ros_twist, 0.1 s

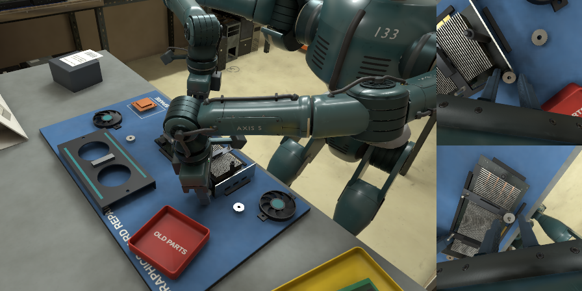R 373 -216 95, 0 -1 -100, -78 -63 1, 31. L 497 -60 30, -23 4 -97, 74 66 -15, 31. Base. Camera 833 283 544, -57 -53 -63, -71 70 5

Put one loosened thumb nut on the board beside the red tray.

right_twist: {linear: {x: 0.000, y: 0.000, z: 0.000}, angular: {x: 0.00, y: 0.00, z: 0.00}}
right_gripper: {position: 0.031}
left_twist: {linear: {x: 0.000, y: 0.000, z: 0.000}, angular: {x: 0.00, y: 0.00, z: 0.00}}
left_gripper: {position: 0.000}
cmd_vel: {linear: {x: 0.000, y: 0.000}, angular: {z: 0.00}}
